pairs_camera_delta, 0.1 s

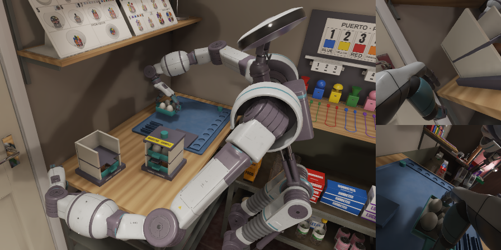R -136 -125 1851, -5 86 52, 85 31 -42, 119, tips 22 -27 144, 30 140 148, 6 140 149. L -579 257 1274, -31 34 89, 36 91 -23, 60, tips 21 -18 153, 30 -98 155, 6 -98 155. Base. Camera 931, 5 -86 -51

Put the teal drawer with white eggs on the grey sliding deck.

R: position x=-6 y=+3 z=-37 rotation rx=-0.5 ry=+8.0 rz=+4.7 thumb thumb_x=-3 thumb_y=+16 thumb_z=+5 index index_x=+0 index_y=-21 index_z=+6 middle middle_x=+0 middle_y=-11 middle_z=+2 | L: position x=+0 y=+0 z=+0 grip=-1 thumb thumb_x=+0 thumb_y=-1 thumb_z=+0 index index_x=+0 index_y=+0 index_z=+0 middle middle_x=+0 middle_y=-1 middle_z=+0 | base forward=+0 left=+0 turn_left=+0.0
